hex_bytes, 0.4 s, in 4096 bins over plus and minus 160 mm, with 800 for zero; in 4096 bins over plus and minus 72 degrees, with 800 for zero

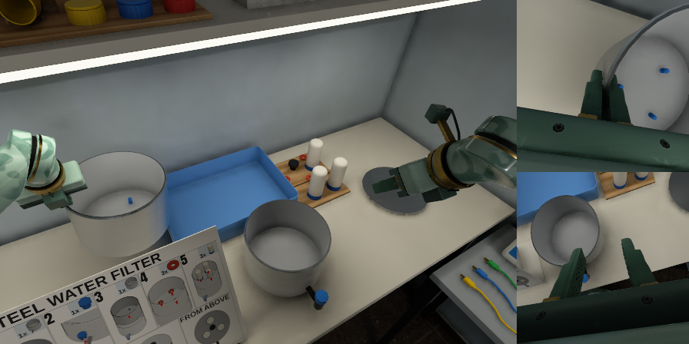R 262 401 396, -22 82 53, 92 -1 39, 44. L -406 514 431, -25 91 34, 84 3 54, 5. Base. Camera 784, 2 69 72, 100 -3 0

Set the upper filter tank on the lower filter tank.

8008008008008008009A07AAD0769782E7F976EFFF800800800
